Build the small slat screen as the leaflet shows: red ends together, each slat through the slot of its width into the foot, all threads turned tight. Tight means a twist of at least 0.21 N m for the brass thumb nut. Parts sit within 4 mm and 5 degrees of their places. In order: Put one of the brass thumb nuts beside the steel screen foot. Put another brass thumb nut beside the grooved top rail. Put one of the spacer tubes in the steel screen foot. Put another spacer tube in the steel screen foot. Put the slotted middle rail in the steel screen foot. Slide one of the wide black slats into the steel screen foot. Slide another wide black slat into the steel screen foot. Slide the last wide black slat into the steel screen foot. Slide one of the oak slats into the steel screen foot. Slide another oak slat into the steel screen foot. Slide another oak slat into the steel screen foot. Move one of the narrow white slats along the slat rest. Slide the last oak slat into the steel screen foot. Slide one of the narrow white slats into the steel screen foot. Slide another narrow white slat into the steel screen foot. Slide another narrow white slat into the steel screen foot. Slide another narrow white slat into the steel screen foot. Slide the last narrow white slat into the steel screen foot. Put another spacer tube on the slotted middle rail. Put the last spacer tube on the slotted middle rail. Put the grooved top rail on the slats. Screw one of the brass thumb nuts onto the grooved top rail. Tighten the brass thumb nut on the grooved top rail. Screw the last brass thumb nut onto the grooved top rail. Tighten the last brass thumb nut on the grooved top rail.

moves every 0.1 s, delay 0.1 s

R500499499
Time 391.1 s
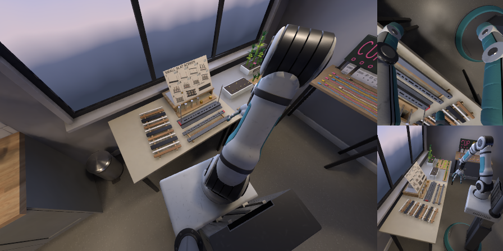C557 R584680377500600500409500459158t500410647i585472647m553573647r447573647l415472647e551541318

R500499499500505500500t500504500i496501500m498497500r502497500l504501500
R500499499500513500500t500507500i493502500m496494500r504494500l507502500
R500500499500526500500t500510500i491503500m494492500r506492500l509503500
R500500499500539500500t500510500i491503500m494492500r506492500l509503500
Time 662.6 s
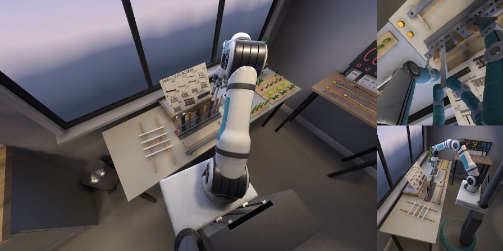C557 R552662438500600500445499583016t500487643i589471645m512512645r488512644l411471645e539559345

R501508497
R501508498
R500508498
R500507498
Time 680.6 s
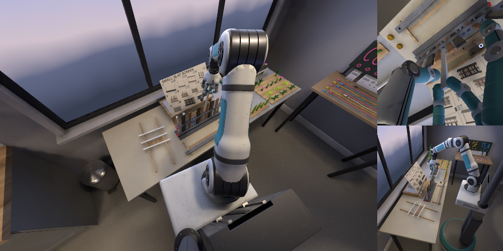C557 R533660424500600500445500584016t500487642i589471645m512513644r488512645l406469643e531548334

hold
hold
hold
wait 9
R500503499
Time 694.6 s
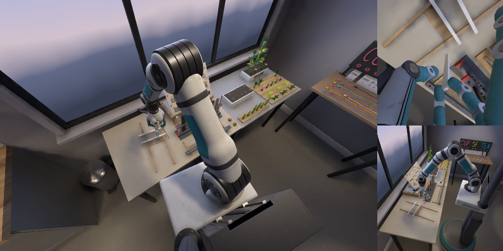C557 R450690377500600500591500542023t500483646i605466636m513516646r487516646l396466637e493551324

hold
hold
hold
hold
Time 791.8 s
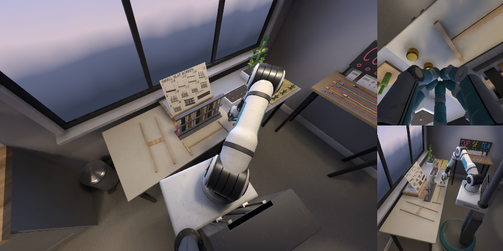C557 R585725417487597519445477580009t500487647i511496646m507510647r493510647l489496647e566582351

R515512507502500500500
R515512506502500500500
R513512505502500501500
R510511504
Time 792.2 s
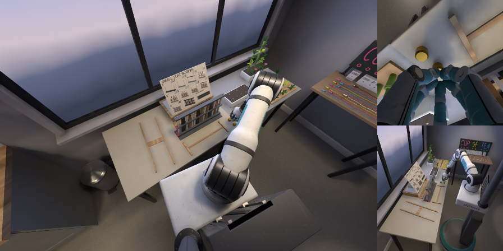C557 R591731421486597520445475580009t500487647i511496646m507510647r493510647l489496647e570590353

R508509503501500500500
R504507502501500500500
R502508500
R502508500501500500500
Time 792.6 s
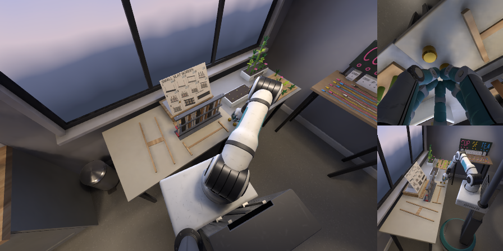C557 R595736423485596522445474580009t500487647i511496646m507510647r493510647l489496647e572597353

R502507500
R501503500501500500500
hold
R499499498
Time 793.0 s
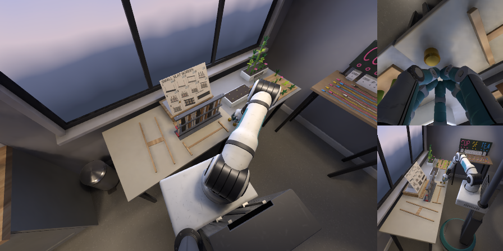C557 R596739423484596522446473579009t500487647i511496646m507510647r493510647l489496647e573600354

hold
hold
hold
R499498499
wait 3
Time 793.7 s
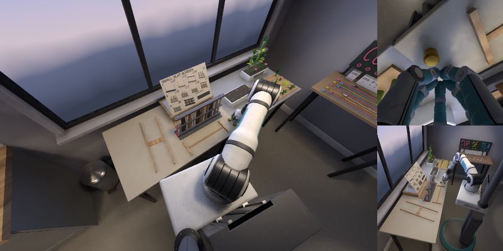C557 R595739423484596523446472579009t500487647i511496646m507510647r493510647l489496647e573599354

R499502500
R498507501
R497512502
R497515503
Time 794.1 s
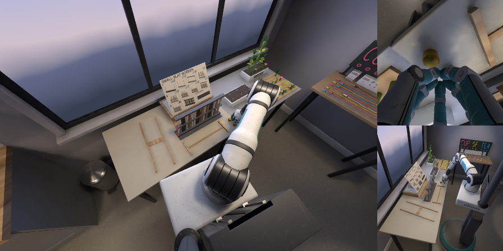C557 R595742424484596523446473579009t500487647i511496646m507510647r493510647l489496647e573601354

R498514502
R498513500
R497515499
R497515498t500493504
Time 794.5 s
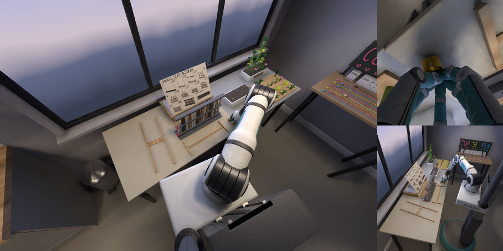C557 R595746426485596523446472579003t500496642i513497647m507510647r493511647l488497647e573607356

R498512498t500488507
Rt500484509i497498499
R500508495t500481511i498499500
R500508493t500478512
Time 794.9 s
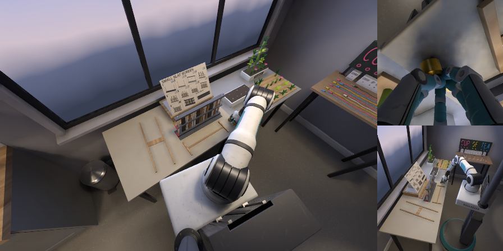C557 R595748427485596523446472579001t500500639i513497647m507510647r493511647l488497647e573609356

R500507493t500476513
R500508492t500473513i497499499
R501509492t500471513
R501509493t500469514i496500498
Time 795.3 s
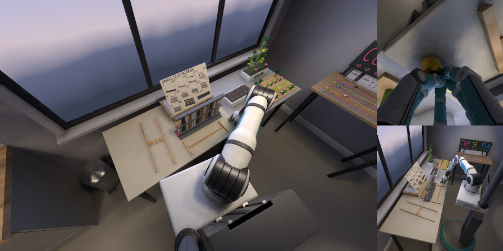C557 R595747425485596523445472579002t500499640i513497648m507510647r493510647l487496647e573608356

R502509493t500468514i497500498
R502509490t500468513i498502499
R502508489t500468512
R502507490t500472509
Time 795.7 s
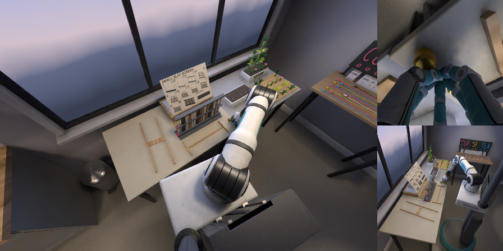C557 R596748424485596523445473579007t500490646i513495648m507509647r493510647l487495648e574608355

R500505493
R498501496t500481504i500500499m500501500r500500499l500501500
R498494498t500485501i504499499m502503499r498503499l497499499
R498486498t500483500i507498500m504506500r496506500l493498500
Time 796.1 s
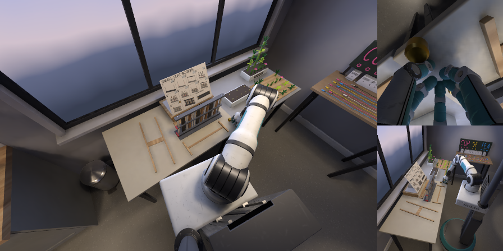C557 R597747422485596522445473579020t500471653i511496647m507510647r493510647l488496647e574606354

R500479497t500492497i510497500m506508500r494508500l490497500
R501475497t500506494i511497500m507509500r493509500l489497500
R501480497t500511495i510497500m506508500r494508500l491497500
R501487497t500510496
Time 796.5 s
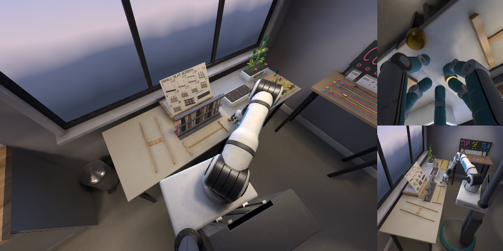C557 R597739422485596523446472579039t500464649i522493646m514518646r486518646l478493646e574599353

R501493498
Rt500503499i501500500
Rl499500500
R499499499
Rt500501500i499500500m499499500r501499500l501501500
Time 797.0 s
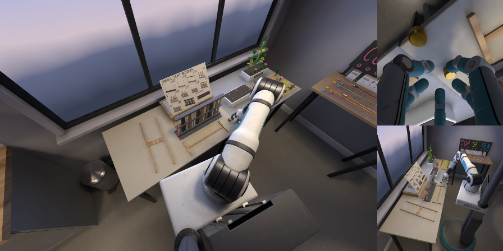C557 R597736421484596523446472579040t500472646i527491646m516522646r484522646l474491646e574596352

R496497504t500504500i495501500m497496500r503496500l505502500
R494497507t500508500i492502500m495494500r505493500l508503500
R496504504t500510500i490503500m494492500r506492500l510503500
R498511500t500511500i489504500m493491500r507491500l511503500
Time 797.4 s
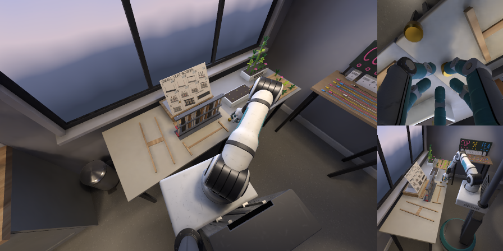C557 R596736423485596523446472579029t500478646i521493647m513518647r487518647l479493647e573597353

R500509498t500503500i497501499m498497499r502497499l503501499
Rt500508496i488504493m492489493r508489493l513504493
Rt500502500i497501500m499498500r502498500l503501500
Rt500503501m499499502r501499502l502501502
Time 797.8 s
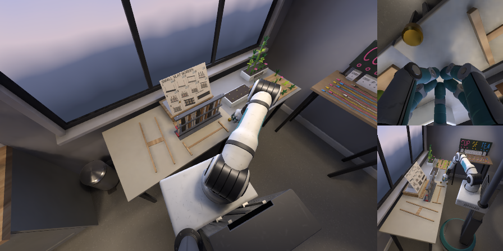C557 R596739423484596523446472579008t500487645i511496644m507509644r493509644l489496644e573600353

R499499499i500500502m500500502r500500502
Rt500507497i492503495m494492495r505492495l509503495
Rt500501500i499500500m499499500r500499500l500500499
Ri500500501l499500500
Rr500500501
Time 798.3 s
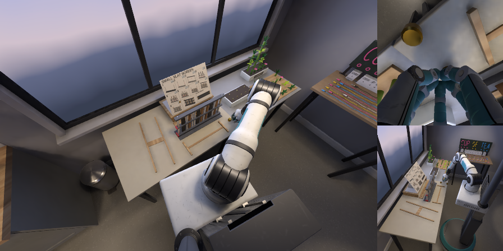C557 R595739423484596523446472579007t500488646i511496646m507509646r493509646l490497646e573600354

Rl501500500
hold
Rr501499499
hold
R499500499
R499503500
R498507501
R497512502
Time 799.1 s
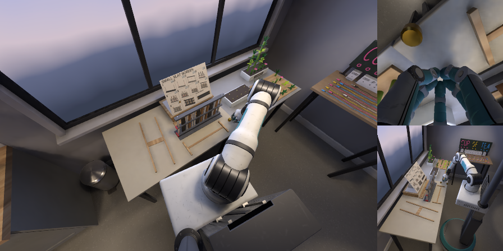C557 R595740423484596523446472579009t500487647i512496647m507510647r493510647l488496647e573600354

R497515503
R498514502
R498512501
R498510500
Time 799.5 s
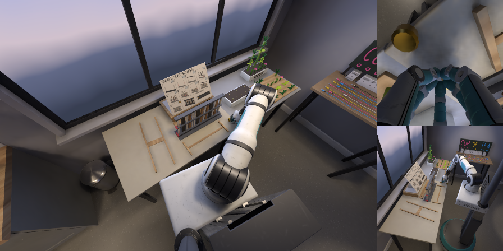C557 R594746425484596522446473579009t500487647i512496647m507510647r493510647l488496647e573607355

R499506500
R500503499
Rt500501500
R501500498t500501500
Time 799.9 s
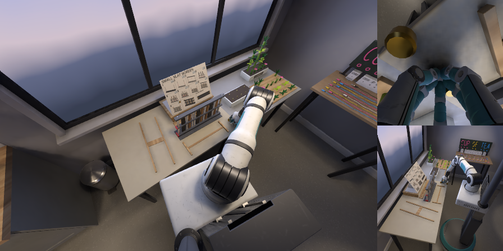C557 R594750425484596523446473579009t500488647i512496647m507510647r493510647l488496647e573610356

R501500497
R501500496
R501499496t500499500
R502499496
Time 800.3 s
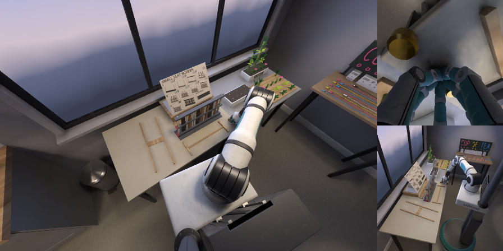C557 R594750425484596523446472579008t500490646i512497647m507510647r493510647l488497647e573610355

R502500495
R502500494
R503499493
R503499492t500499501
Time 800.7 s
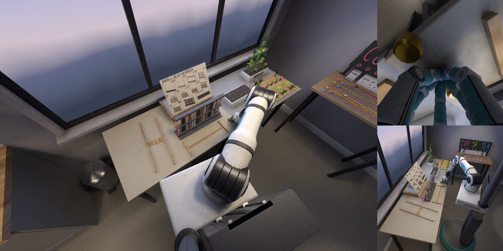C557 R595750424484596523446472579008t500489646i512497647m507510647r493510647l488497647e574609355

R503498493
R500495497
R498490500t500497500i501499500m501501500r499501500l499499500
R498485502t500495499i505498499m503504499r497504499l495498499
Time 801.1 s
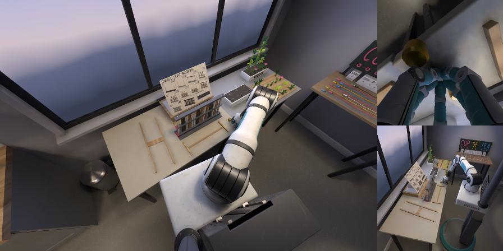C557 R597750421484596523446472579009t500488647i512496647m507510647r493510647l488496647e575608354

R499481500t500492499i508497499m505506499r495506499l492497499
R500477497t500490500i510497500m506508500r494508500l490497500
R502476497t500489501i511497501m507509501r493509501l489497501
R502482497t500492500m505507500
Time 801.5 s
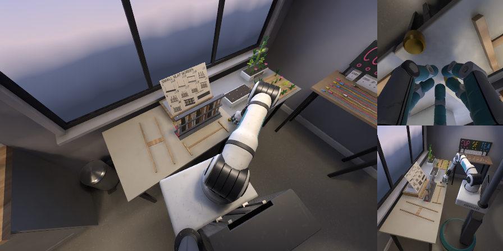C557 R596742421485596523446472579023t500480646i518494646m511516646r489516646l482494646e574601353

R501489498t500496500i505498500r497504500l495498500
R499494499
R499497499
hold
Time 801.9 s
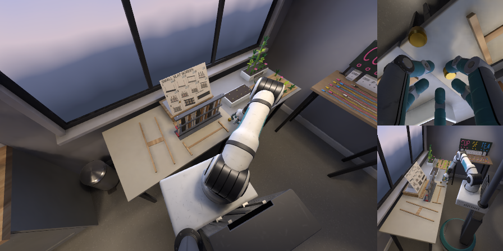C557 R597736421484596523446472579039t500472647i526491647m516522646r484522647l474491646e574596352

hold
R497497504t500503500i498501500m499499500r502498500l502501500
R494497508t500507500i494502500m497496500r504495500l505502500
R495504505t500509500i491503500m495493500r505493500l508503500
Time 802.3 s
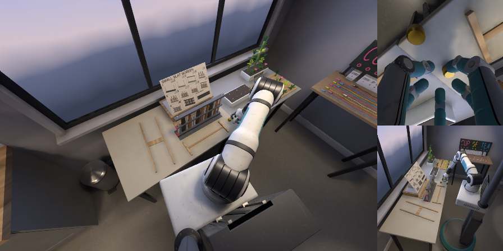C557 R596736423484596523446472579037t500474647i526492647m516522646r485521647l474492646e573596353

R499511499t500510500i490503500m494491500r506491500l510503500
R500509498t500508500i489504500m493491500r507491500l511504500
Rt500506500i495502500m497496500r504495500l505502500
Rt500505500i495502500m497496500r503496500l505502500
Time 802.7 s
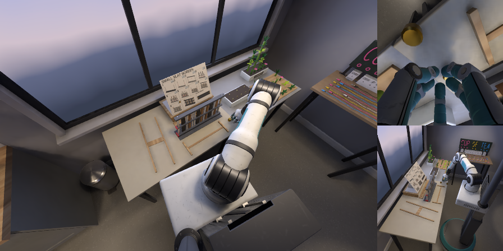C557 R595739423484596523446473579017t500484647i516495647m510514647r490513647l484495647e573600353

Rt500503498i495501497m498497498r503496497l504501498
Rt500501500i498501500m499499500r501499500l502500500
R499502499t500502499i498501499m499499499r501498499l502500499
R498507500t500504499i495501498m497496498r503496498l505502498
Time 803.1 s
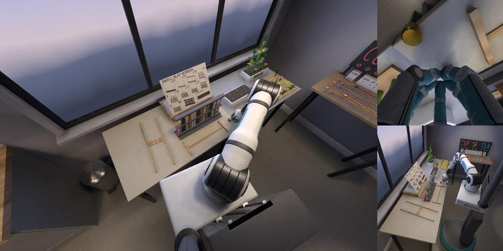C557 R595739423484596523446472579008t500488646i512496646m508511646r493509646l488496646e573600354

R497512502t500501500i499500500m499498500r500499500l502501500
R497515503
R498514502m499499500
R498512501
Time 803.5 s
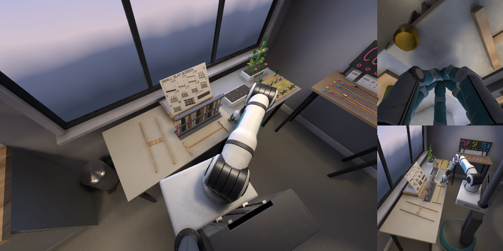C557 R594746424484596522446473579008t500489647i512496647m508510647r493509647l488496647e573605355

R499510500r500500499
R499507500
R499503499
hold
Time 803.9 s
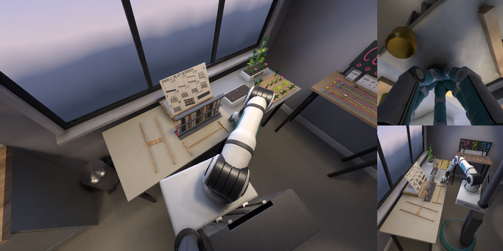C557 R594750425484596523446472579008t500489647i512496647m508510647r493510647l488496647e573610355

R500500498
R501500497
R502500496t500499500
R502499496
R501499496
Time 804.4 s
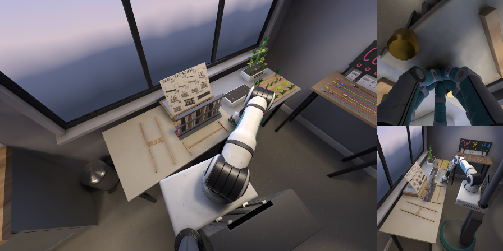C557 R595750425484596523446472579008t500490646i512497647m507510647r493510647l488497647e573610355

R501499496
R502499494
R503499493
R503500493
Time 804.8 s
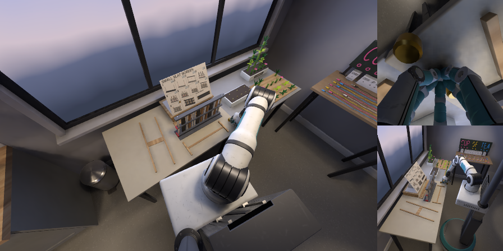C557 R596750423484596523446472579008t500489646i512497647m507510647r493510647l488497647e574609355

R503499494
R501495497
R499491500t500498500i501499499m500500499r499501500l499499499
R498486501t500495500i504498499m502503499r497504500l496498499
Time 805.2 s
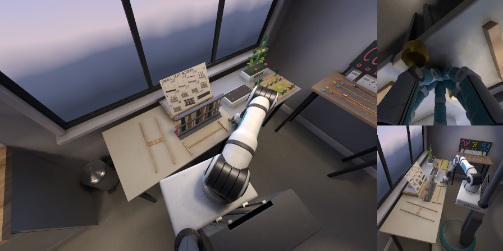C557 R597750421484596523446472579008t500488647i512496647m507510647r493510647l488497647e575608354

R499482501t500492500i507498499m505506500r495506500l493498499
R500478498t500490500i510497500m506508500r494508500l490497500
R501476497t500489500i511497500m507509500r493509500l489497500
R501480497t500492500i509497500m505508500r495507500l491497500
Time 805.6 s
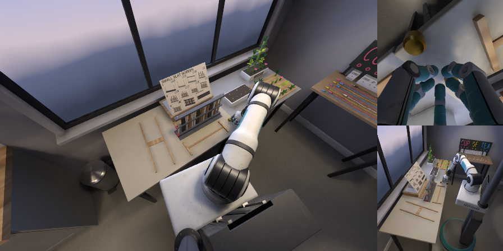C557 R596744422485596523446472579019t500482647i516495646m510514646r490514646l484495646e574601353

R501487497
R500493498
hold
hold
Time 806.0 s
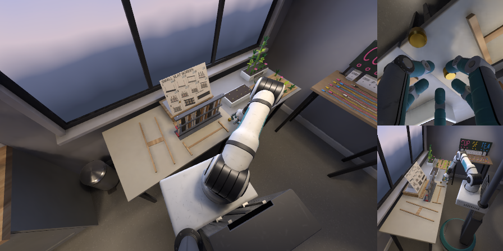C557 R597736421485596523446472579039t500472647i526491646m516523646r484522646l474492646e574596352

hold
R497497504t500504500i498501500m499497500r502498500l502501500
R494497508t500507500i494502500m497495500r504495500l506502500
R495504505t500510500i491503500m495492500r506492500l509503500
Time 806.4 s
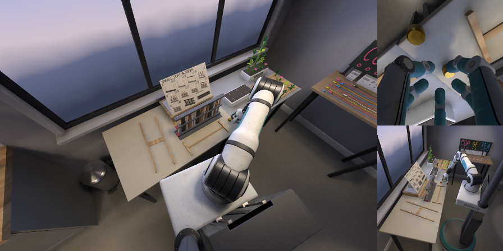C557 R596736423484596523446472579036t500474647i526492646m516522646r485521646l474492646e573596353

R499511500t500510500i490503500m493491500r507491500l511503500
R500509498t500506500i489503500m493490500r506491500l511503500
Rt500505500i495501500m497496500r503496500l505501500
Rt500504500i495502500m497496500r503496500l505502500
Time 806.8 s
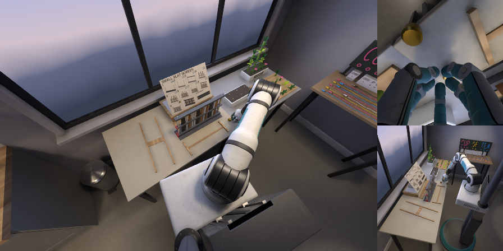C557 R595739423484596523446473579016t500485647i516495647m510513647r491513647l484495647e573600353

Rt500503499i496502498m497496498r503496498l504502498
Rt500501500i499501500m499499500r501498500l501501500
Rt500501500i498500500m499499500l501500500
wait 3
R499503500
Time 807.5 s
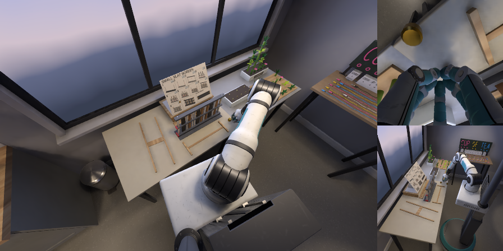C557 R595739423484596523446472579008t500488647i512496647m507510647r493510647l488496647e573599354

R498507501
R497512502
R497515503
R498514502
